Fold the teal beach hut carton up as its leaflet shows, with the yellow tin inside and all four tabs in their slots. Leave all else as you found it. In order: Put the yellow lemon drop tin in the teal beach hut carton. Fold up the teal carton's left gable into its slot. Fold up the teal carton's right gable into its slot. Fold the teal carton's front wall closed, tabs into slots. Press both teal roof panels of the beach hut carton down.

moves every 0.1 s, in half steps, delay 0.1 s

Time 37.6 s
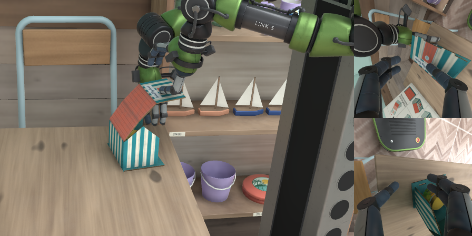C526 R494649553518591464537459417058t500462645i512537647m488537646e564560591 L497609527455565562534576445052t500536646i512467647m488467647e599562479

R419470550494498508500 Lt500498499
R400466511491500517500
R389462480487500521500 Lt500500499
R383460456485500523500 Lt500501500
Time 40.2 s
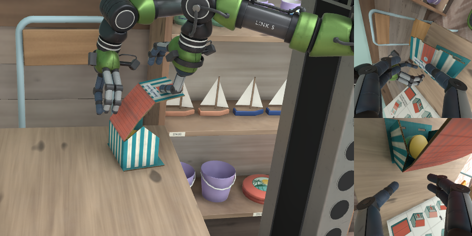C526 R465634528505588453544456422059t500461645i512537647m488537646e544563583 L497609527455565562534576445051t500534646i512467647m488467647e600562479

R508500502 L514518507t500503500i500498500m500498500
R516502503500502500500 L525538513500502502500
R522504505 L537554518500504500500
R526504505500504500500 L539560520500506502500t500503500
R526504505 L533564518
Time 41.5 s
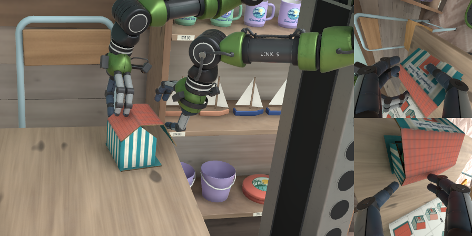C526 R472636529503588452542456421059t500461645i512538646m488537646e550563586 L501637531453564561528576442055t500537645i512465647m488465646e599562478

L477532491496500506500
L479522491496500506500
L484514493496500506500
L484510493
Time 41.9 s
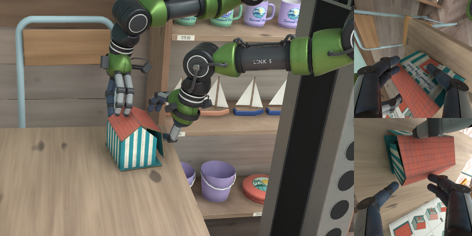C526 R472636529503588452542455421060t500461645i512538646m488537646e550563587 L498642530451564560526576440055t500537645i512465647m488465646e596563480

L486506495
L490508495
R504504502 L494510496t500499500
R504506502 L498514496
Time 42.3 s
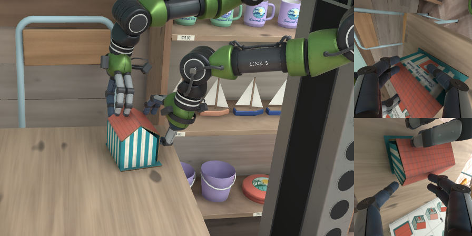C526 R472636529503588452541455421060t500461645i512538646m488537646e550563587 L495644529451564559525576439055t500538645i512465647m488465646e594563481

Ri500499500 L500514498
L502516498
R506508502i500498501 L502516498
Ri500497501 L502514498
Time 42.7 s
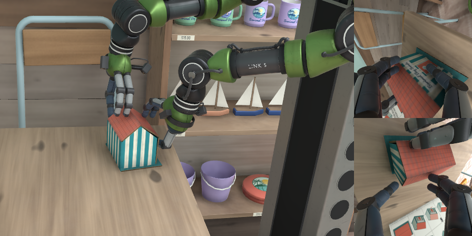C526 R472636529503588452542455421060t500461645i512539646m488537646e550563586 L495646529450563559524576439056t500536645i512465647m488462646e593563481

hold
Lm500506500
Lt500499500i500501500m500503500
Lt500494499i500505499m500506500
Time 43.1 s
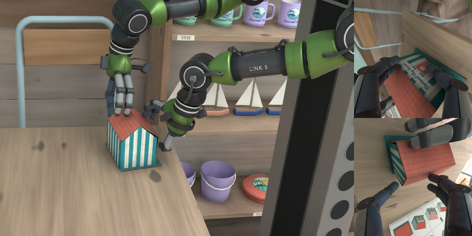C526 R472636530503587451541455421060t500461645i512539646m488537646e550563586 L495647528450563560524576440057t500536645i512465647m488459646e593563481

Ri500496501
R502506500 L502494502t500496499i500503499m500506500
R498502500502500502500 L506480508t500502500i500498500m500505500
R496500498i500495501 L513456511498502498500t500506501i500494501m500504500
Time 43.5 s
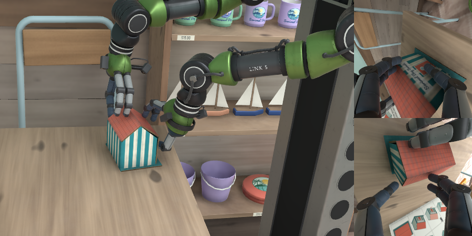C526 R472636530503587451541455421060t500461645i512539647m488537646e550563586 L495646529450563559524576439050t500532644i512469646m488461646e594563481

R498500498502502502500 L519428513t500507501i500493501
Ri500495500 L515410513
L503400510
L486414503
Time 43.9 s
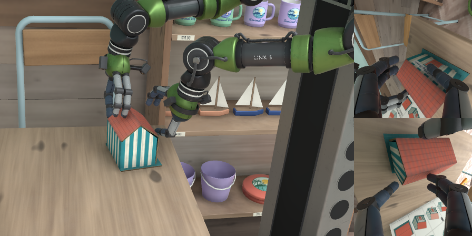C526 R471636529502588452541455420058t500461645i512536648m488537646e549563586 L497634530451564559524575439059t500538645i512463647m488462646e598563479

Ri500498499 L468438494
Ri500499499 L463472490
L470502492
R500502502i500500499 L484522495
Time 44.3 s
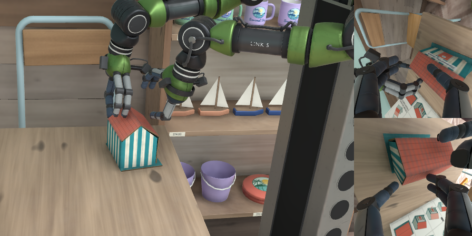C526 R471637529502588452541456420058t500461645i512535647m488537646e549563586 L492627529451564559524575439059t500538645i512462647m488462646e596563480

R500504502i500501499 L492528496
R502506504 L498528496
R502508504i500501500 L502526498
R502510504 L500526498t500504501
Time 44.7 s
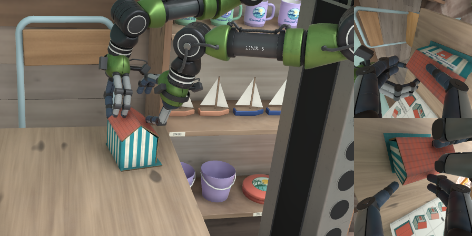C526 R471637529502588452541455420059t500461645i512537646m488537646e549563586 L491631529451564559524575439054t500533644i512462647m488462646e594563481

L500522500t500507501
R502506502 L500510502t500511502
R502500500i500500501 L500496504t500514502
R502494500 L502482506t500517502
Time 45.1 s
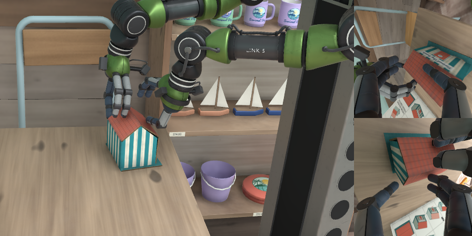C526 R471637530502587452541455420059t500461645i512538646m488537646e549563586 L492632529451564559524575438051t500530644i512462647m488462646e594563481

R502488498 L506470506t500518502
R502486498i500500501 L508470502t500516501
Lt500511501
L504488500t500499500
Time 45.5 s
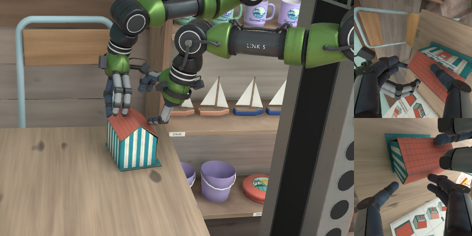C526 R471636530502588452541456420059t500461645i512538647m488537646e549563586 L492628529451564559524575439068t500548646i512462647m488462646e596563480

Lt500493500
Lt500491499
hold
hold
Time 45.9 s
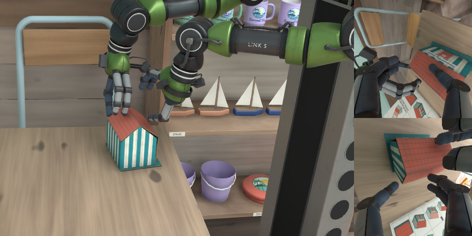C526 R471636530502588452541456420059t500461645i512538647m488537646e549563586 L492627529451564559524575439060t500540645i512462647m488462646e596563480

hold
R489482511t500492500i500508500m500509500 L524476497t500508500i500491500m500491500
R473466525t500483500i500516500m500517500 L545456488t500517500i500482500m500483500
R461456548t500476500i500524499m500524500 L566450458t500524500i500475500m500476500
R460458568t500474500i500527499m500527500 L572462428t500527500i500475500m500473500
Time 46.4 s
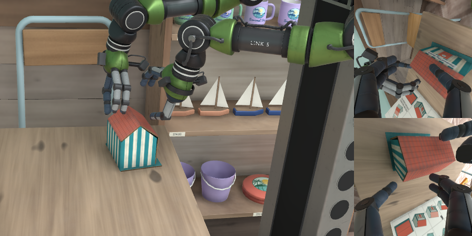C526 R468633532502588452541456420081t500451646i512548647m488548647e549563585 L496624528451564559524575439082t500550646i512451647m488451647e602562478

R459464588t500482500i500522499m500522499 L573476400t500520500i500480499m500479500
R461468600t500488500 L572486386i500488499
R460472608t500494500m500505500 L570490378t500505500
R464472606 L568494382i500498500m500499500
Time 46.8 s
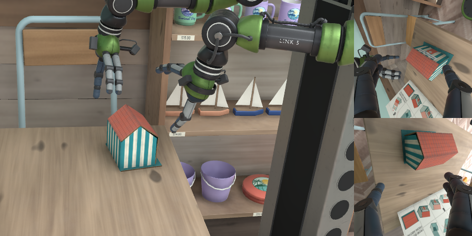C526 R462627545503588452541455421126t500427646i512574646m488574646e549563584 L507620513451564560524575439126t500574646i512427646m488426647e616559479

R474480579 L550494415
L529498452
hold
hold
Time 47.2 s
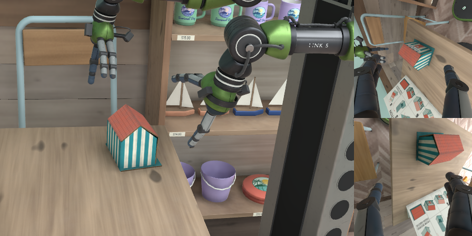C526 R457624557502588452541455421126t500425646i512574646m488574647e548563583 L514619500451564560524576439126t500576646i512426646m488426647e622557485

hold
R500500500
hold
hold
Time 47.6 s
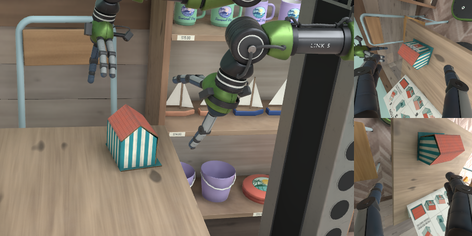C526 R457624557502588452541456420126t500425646i512574646m488574647e548563583 L514619499451564559524575439126t500576646i512426646m488426647e623557485

hold
L500500500
hold
R502498500
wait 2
R509500483t500508500i500491501m500491500 L493500516t500491500i500509500m500508500
R514502465t500512500i500487501m500488500 L486502535t500487500i500512500m500512500
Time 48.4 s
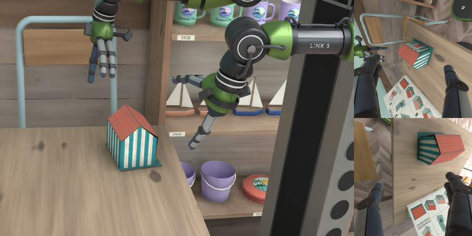C526 R457624557502588452541456420126t500425646i512574646m488574647e548563583 L514619499451564559524575439126t500575646i512426647m488426647e622557485

R519504451i500488500 L479502549i500512500m500511500
R521504445t500510499i500490499m500490499 L475502553t500490499i500511499m500510499
R523504443t500510499i500490499m500490499 L475502553t500490500i500511500m500511500
R523504443t500511500i500489500m500489500 L475502553t500489500i500512500m500511500
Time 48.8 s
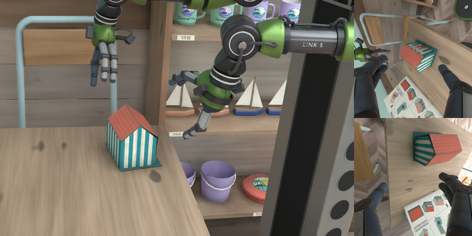C526 R460625550502588452541456420102t500440646i512558647m488559647e549563584 L511620506451564559524575439102t500560646i512442647m488441647e619558480

R523506445t500511500i500488500m500488500 L475502553t500489500i500512500m500512500
R521506447t500512500i500488500m500488500 L475502553t500489500i500512500m500511500
R519506451t500511500i500488500m500488500 L475502549t500489500i500511500m500511500
R520508455t500503500i500498500m500498500 L476502545t500490500i500505500m500505500
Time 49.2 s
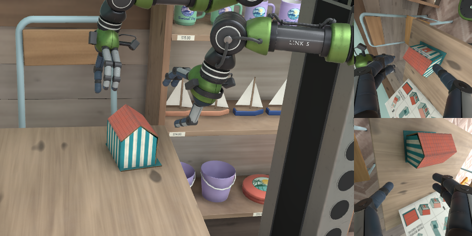C526 R463626541502588453541456420074t500453646i512544647m488545647e549563585 L506620515451564559524575439075t500547646i512456647m488455647e613560478

R518508461t500514498i500489499m500489499 L476504541t500496500i500505500m500505500
R518510465t500501500i500499500m500499500 L478506537i500501500m500501500
R514510471t500514498i500488499m500488499 L478506533t500492498i500508499m500508499
R515512475t500498500i500501500m500500501 L480508531t500498500i500501500m500503500
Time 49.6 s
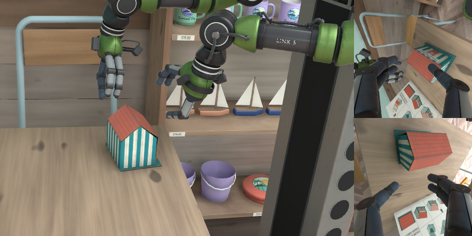C526 R466627534502588453541456420059t500462645i512537646m488538646e549563585 L502621521451564559524575439063t500541646i512461647m488460647e608561477

R513512481t500499500 L479508525t500492499i500506500m500506500
R511514485t500495501m500503500 L481508523t500502500i500498500m500499500
R511514489 L483510517i500498500
R510514491 L483510515
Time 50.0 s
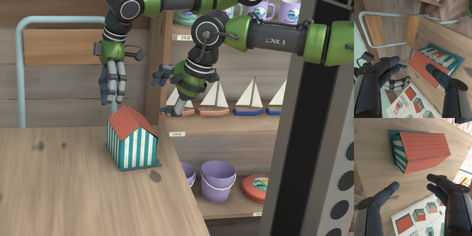C526 R468630531502588452541456420058t500462645i512537646m488537647e549563585 L499622525451564559524575439054t500536645i512465646m488464647e603562478

R510514493 L483510513
R510514495 L483510511
R510516495 L483510511
R510516493 L483510511
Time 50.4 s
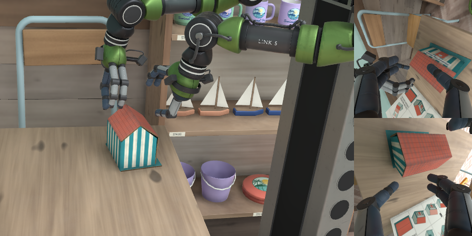C526 R469632530502588452541456420059t500461645i512538646m488537646e549563586 L496624527451564559524575439059t500538645i512462646m488462646e600562479

R510516493 L485512511
R510514493 L485510511
L488508509
hold
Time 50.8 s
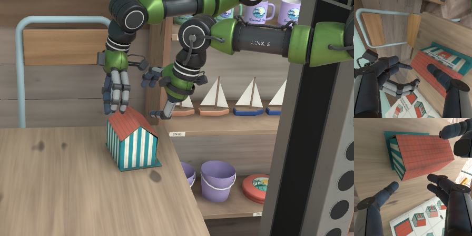C526 R470635529502588452541456420059t500461645i512538646m488537646e549563586 L493626529451564559524575439059t500538645i512462646m488462646e596563480

hold
hold
hold
R506504502 L498508498
R508510502 L496516496
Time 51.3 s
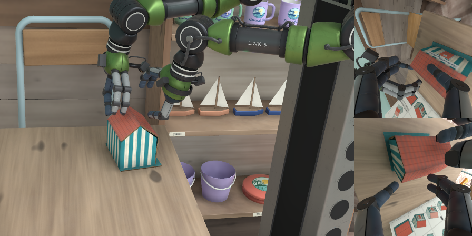C526 R470635529502588452541456420059t500461645i512538646m488537646e549563586 L492626529451564559524575439059t500538645i512462646m488462646e596563480

R508510504 L494522496
L496522498
L498522498
L502522498
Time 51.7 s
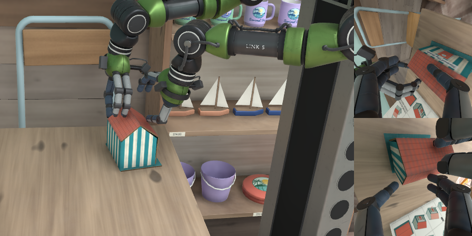C526 R471637529502588452541456420059t500461645i512538646m488537646e549563586 L491630529451564559524575439059t500538645i512462646m488462646e594563481

L502522498
L502524500t500504501
R502500500 Lt500508502
Ri500500501 L500516502t500511502
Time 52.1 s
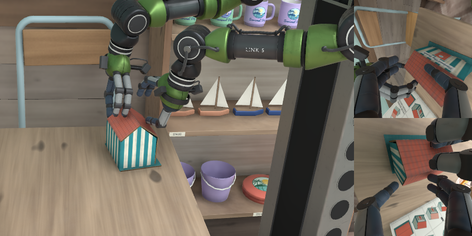C526 R471636529502588452541456420059t500461645i512538646m488537646e549563586 L491632528451564559524575439051t500530644i512462646m488462646e594563481

L498514502t500514503
Lt500517503
Lt500519503
Ri500501500 Lt500522503
Lt500524502
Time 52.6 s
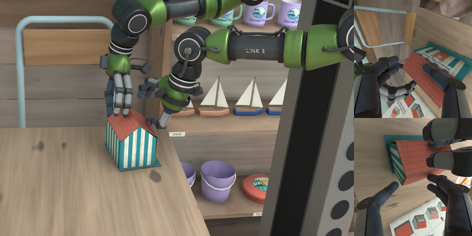C526 R471636529502588452541455420059t500461645i512537647m488537646e549563586 L491633528451564559524575438049t500529644i512462646m488462646e594563481

Lt500525502
Lt500527501
Lt500528501
Ri500501500 Lt500529501
Lt500530500
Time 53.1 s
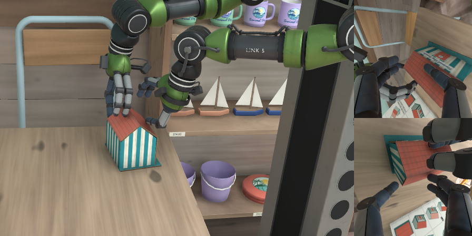C526 R471636529502588452541455420059t500461645i512538647m488537646e549563586 L491632529451564559524575438052t500531645i512462646m488462646e594563481

Lt500531500
Lt500532499
L500522498t500533499
L500526498t500534499
L500532496t500534498
L498534496t500535498
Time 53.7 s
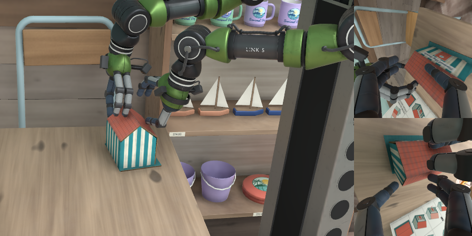C526 R472636530502588452541456420060t500461645i512538647m488537646e549563586 L491632529450564559523575438053t500533645i512462646m488462646e594563481

Lt500536498
Lt500538498
Lt500540498
L498528498
Lt500541498
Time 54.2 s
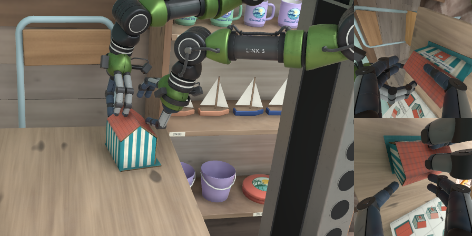C526 R472636530502588452541455420060t500461645i512538647m488537646e549563586 L491633529450564559523575438051t500530644i512462646m488462646e594563481

Rt500497500i500503500m500503500
R494500500t500489500i500512500m500511500 L500514500t500549495i500492500m500492500
R490496501t500481500i500524499m500520500 L502496500t500557491i500483500m500483500
R480486503t500475500i500531498m500525500 L506478502t500562488i500476500m500476500
R472474509t500473500i500527499m500527500 L512464499t500560483i500473500m500473500
R466462530t500482500i500512501 L524438499t500509501i500478500m500478500
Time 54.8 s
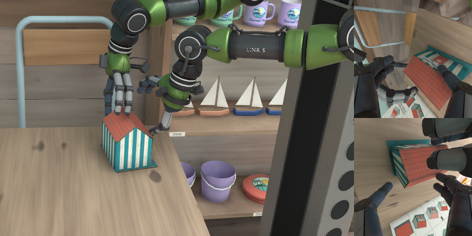C526 R470635530502588452541456420106t500439646i512565646m488559647e549563586 L492631529451564559524575438123t500583637i512444647m488444647e595563480

R463456554t500490499i500505500 L546434490t500488509
R462456582i500500501 L562444465t500480513
R461462602 L569460434
R458466616 L569478406t500494503
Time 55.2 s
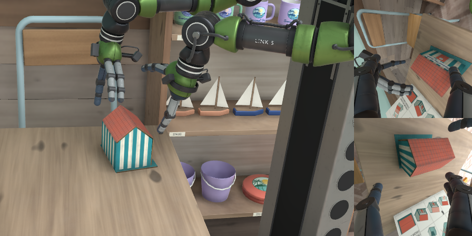C526 R464629538502588452541455421126t500425645i512574646m488574647e549563585 L498622526451564559524575439126t500579644i512426647m488426647e605562477

R458472618 L568488388
R467478592 L568492380
R481488557 L568494380
L553494409
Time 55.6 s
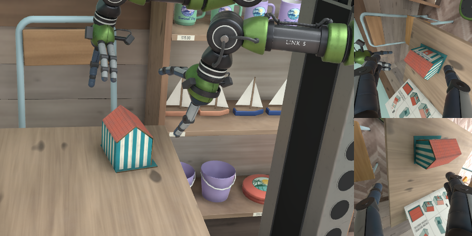C526 R457624555502587452541455421126t500425645i512574647m488574647e548563583 L509620509451564560524575439126t500575646i512426647m488426647e618558481

L533496446
hold
L504500494
hold
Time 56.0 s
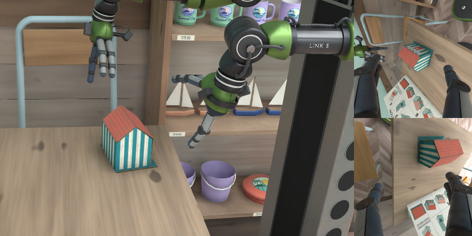C526 R457624557502588452541455420126t500425645i512574647m488574647e548563583 L514619499451564560524575439126t500575645i512426647m488426647e622557485

hold
hold
hold
hold
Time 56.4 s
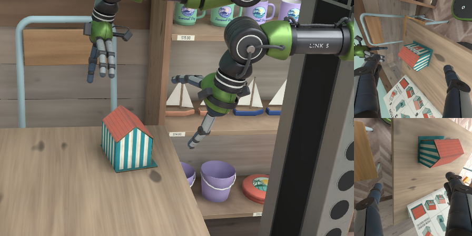C526 R457624557502588452541456420126t500425645i512574647m488574647e548563583 L514619499451564559524575439126t500575645i512426647m488426647e622557485

hold
hold
hold
hold
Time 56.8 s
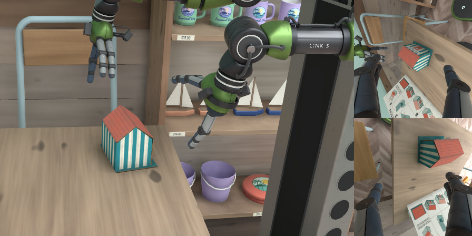C526 R457624557502588452541456420126t500425645i512574647m488574647e548563583 L514619499451564559524575439126t500575645i512426647m488426647e622557485

hold
hold
hold
hold
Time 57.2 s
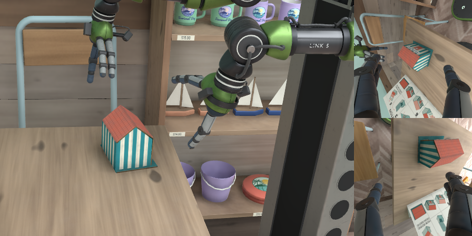C526 R457624557502588452541456420126t500425645i512574647m488574647e548563583 L514619499451564559524575439126t500575645i512426647m488426647e622557485

done
